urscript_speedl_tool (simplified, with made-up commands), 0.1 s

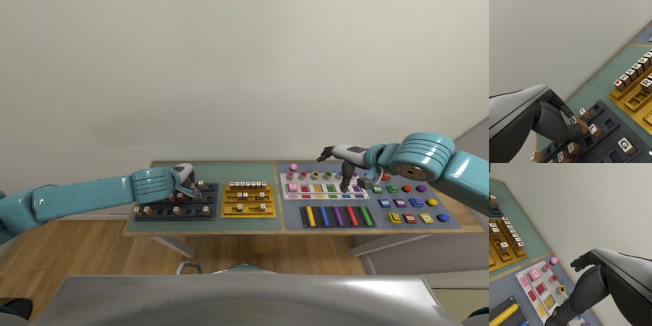R 272 423 283, 1 100 0, -29 0 96, 96, tips 15 -12 123, 21 106 124, 4 106 125. L -185 502 280, 0 100 0, 1 0 -100, 2, tips 15 -35 124, 16 -60 125, 7 -44 71. Base. Head 0 53. Camera 625, 0 80 61, 100 0 0

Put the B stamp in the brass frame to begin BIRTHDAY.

right: speedl(in_tool([0.000, 0.000, 0.000, 0.00, 0.00, 0.00]), a=5)
right: rq_move(0)
right: set_thumb([0.000, 0.000, 0.000])
right: set_index([0.000, 0.000, 0.000])
right: set_middle([0.000, 0.000, 0.000])
left: speedl(in_tool([0.228, -0.002, -0.007, 0.00, 0.00, 0.00]), a=5)
left: rq_move(255)
left: set_thumb([0.000, 0.000, 0.000])
left: set_index([0.000, 0.000, 0.000])
left: set_middle([0.000, 0.000, 0.000])
set_base([0.000, 0.000, 0.00])
set_head([0.00, 0.00])
